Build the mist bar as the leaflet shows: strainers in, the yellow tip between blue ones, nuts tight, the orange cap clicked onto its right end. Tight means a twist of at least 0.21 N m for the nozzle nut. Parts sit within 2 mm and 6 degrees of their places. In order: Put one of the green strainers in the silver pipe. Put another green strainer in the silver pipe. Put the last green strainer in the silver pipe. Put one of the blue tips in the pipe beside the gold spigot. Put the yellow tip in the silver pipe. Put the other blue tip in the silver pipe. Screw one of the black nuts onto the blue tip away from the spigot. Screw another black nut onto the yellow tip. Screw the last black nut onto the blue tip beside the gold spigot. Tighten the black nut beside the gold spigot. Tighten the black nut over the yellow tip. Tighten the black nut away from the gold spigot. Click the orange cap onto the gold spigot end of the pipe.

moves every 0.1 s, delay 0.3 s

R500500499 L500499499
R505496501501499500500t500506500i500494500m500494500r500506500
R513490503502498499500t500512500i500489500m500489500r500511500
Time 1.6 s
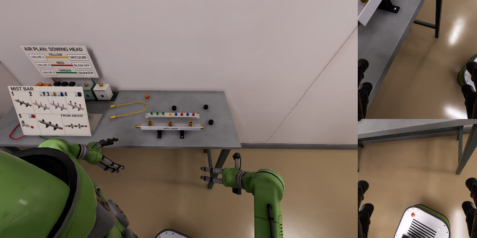C548 R543663317470583548595529509126t518426647i518574647m482574647r482426647e548628213 L424663340549579536538518409126t518574647i518426647m482426647r482574647e448630267 E519547

R521487514503497498500i500489500m500489500r500511500
R525489529503497498500t500509499i500489499m500489499r500511499
R528490540503497498500t500506500i500489500m500489500r500511500 L501500500
R530491543503497498500t500505500i500489500m500489500r500511500
R536488530504495497500t500506500i500488500m500488500r500512500
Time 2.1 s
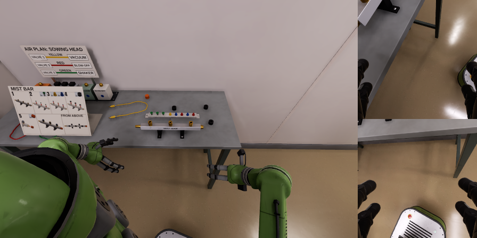C548 R549659321470582549595527513109t518438647i518562647m482562647r482437647e548628217 L424663341550579536538518409126t518574647i518426647m482426647r482574647e448630267 E519547

R544484511507493495500t500507500i500489500m500489500r500511500
R549483493510491493500t500508500i500489500m500489500r500511500
R550485483511489492500t500508500i500488500m500488500r500512500
R542488474511489492500t500508500i500488500m500488500r500512500
R531490466511490492500t500509500i500488500m500488500r500512500
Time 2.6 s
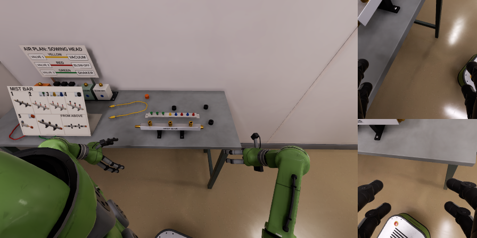C548 R565654335469580552595522522085t518446647i518547647m482547647r482453647e554626234 L424663340549579536538518409126t518574647i518426647m482426647r482574647e448630266 E519547

R524492470509492493500t500509500i500488500m500488500r500512500e496504488
R523493483506494495500t500510500i500488500m500488500r500512500e504502500
R518496495503496497500t500512500i500494500m500494500r500506500e508500506
Rt500512500i500495500m500495500r500505500e505499504
R502500500t500512500
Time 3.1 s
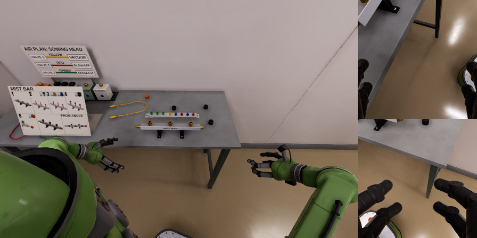C548 R586647323469573561590502543052t518461647i518529647m482529647r482471647e555627231 L424662341549579536538518409126t518574647i518426647m482426647r482574647e448630267 E519547

Rt500506499i500488497m500488497r500512497
Rt500502500i500499500m500499500r500501500
Rt500502500
Ri500505501m500505501r500495501
R500499498
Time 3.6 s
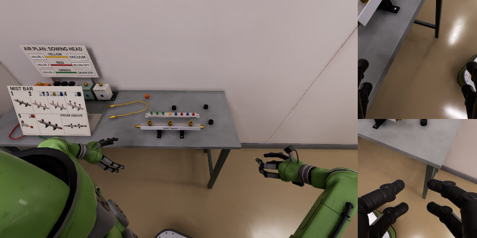C548 R589646322469572562589500545026t518476646i518519646m482519646r482481646e557627232 L424662340549579536538518409126t518574647i518426647m482426647r482574647e448630267 E519547

hold
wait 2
B501502502
B505509507
R499500499 B510519513
B515529520
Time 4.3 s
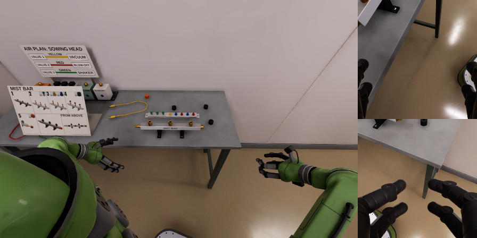C548 R589646322469572562589500545028t518478647i518522647m482522647r482478647e557627232 L424662340549579536538518409126t518574647i518426647m482426647r482574647e448630267 E519547

B519537526
B524545532
B527552537
B529557541
B530561543
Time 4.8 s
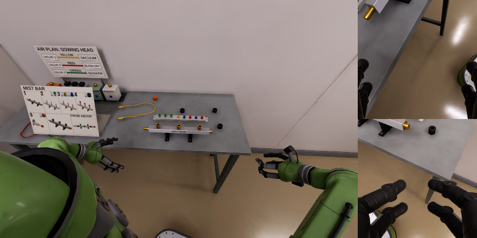C548 R588646322469572562589500545028t518478647i518522647m482522647r482478647e555627233 L423662341549579536538518409126t518574647i518426647m482426647r482574647e446630268 E519548

B531563545
B532565546
B532564546
B531561544
B528557541
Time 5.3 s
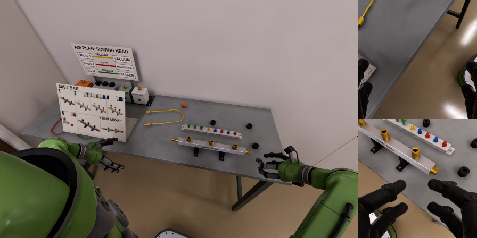C548 R589646322469572562589500545028t518478647i518522647m482522647r482478647e556627232 L423662340549579536538518409126t518574647i518426647m482426647r482574647e447630267 E519547

B526552537
B523545532
B520537527
B515529521
B510520514
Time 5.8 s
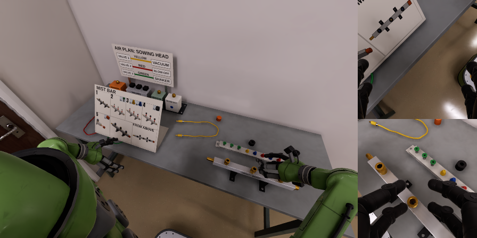C548 R589646321469573561589500545028t518478647i518522647m482522647r482478647e557626230 L424663340550579536538518409126t518574647i518426647m482426647r482574647e448630265 E519547

B505510507
hold
hold
hold
hold
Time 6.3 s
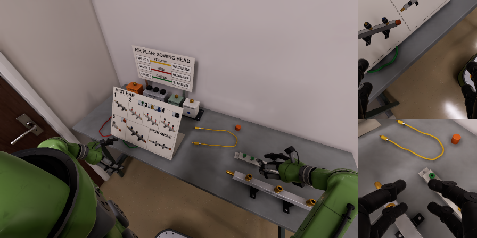C548 R590646321469573561589500545028t518478647i518522647m482522647r482478647e558626231 L424663340550579536538518409126t518574647i518426647m482426647r482574647e449630265 E519547

hold
hold
hold
hold
hold
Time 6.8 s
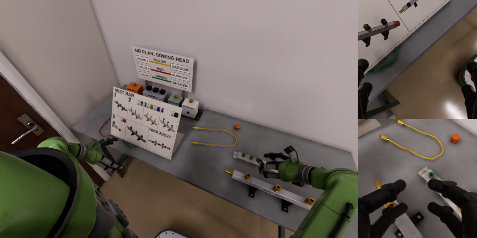C548 R589646322469572562589500545028t518478647i518522647m482522647r482478647e556627232 L423662341549579536538518409126t518574647i518426647m482426647r482574647e447630267 E519547

hold
E489501
E464503
E430505
E396508
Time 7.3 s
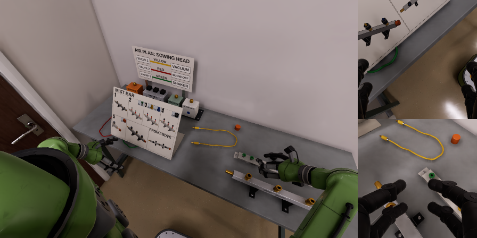C548 R589646322469572562589500545028t518478647i518522647m482522647r482478647e557627232 L424662341549579536538518409126t518574647i518426647m482426647r482574647e448630267 E519547

E370510
E358511
E360511
E378510
E409507
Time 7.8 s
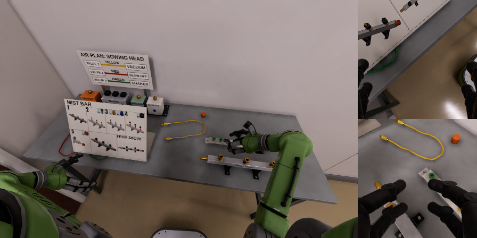C549 R551646348450572547568500573028t518478647i518522647m482522647r482478647e553626252 L390662307534579551567518428126t518574647i518426647m482426647r482574647e438629247 E499549

E446504
hold
hold
hold
hold
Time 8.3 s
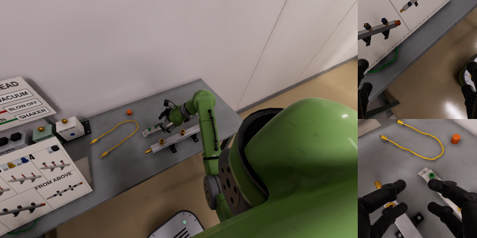C552 R477645357432572511516500599028t518478647i518522647m482522647r482478647e531625279 L366661234499579561596518478126t518574647i518426647m482426647r482574647e440628210 E465552

hold
hold
R493505503
R485512508
R475520513500499500500
R468526517500498500500
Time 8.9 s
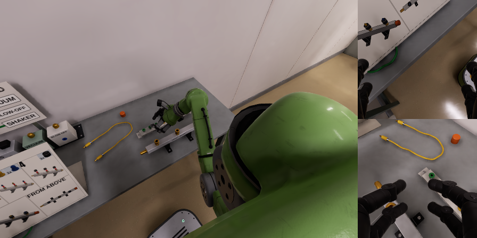C552 R473645357432572509512500599028t518478647i518522647m482522647r482478647e530625280 L366661230497579561597518481126t518574647i518426647m482426647r482574647e440628209 E463552

R464529519
R464529520501499500500
R465530519501499500500
R469531516501499500500
R480531510501499500500
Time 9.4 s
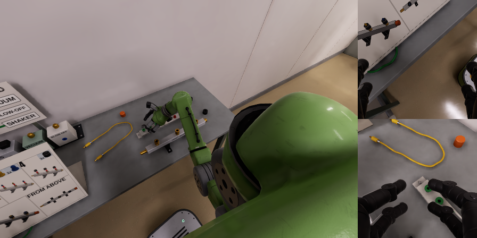C552 R458657364432573506510501600028t518478647i518522647m482522647r482478647e526628288 L366661230497579561597518481126t518574647i518426647m482426647r482574647e441628208 E463552

R492529504
R500523500
R502516499
R502508499
R501503499
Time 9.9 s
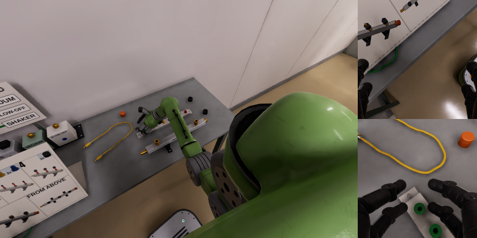C552 R447673370432573505508500600028t518478647i518522647m482522647r482478647e521630297 L366661229497579561597518481126t518574647i518426647m482426647r482574647e441628208 E463552

hold
hold
hold
hold
R501499500
hold
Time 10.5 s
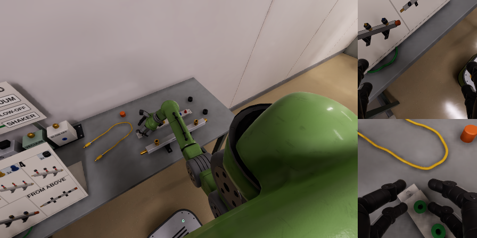C552 R447676370432573506508500600028t518478647i518522647m482522647r482478647e521631296 L366661229497579561597518481126t518574647i518426647m482426647r482574647e441628208 E463552

hold
hold
R500499502
R500499503
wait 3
Rt500505500i500495500m500495500r500505500
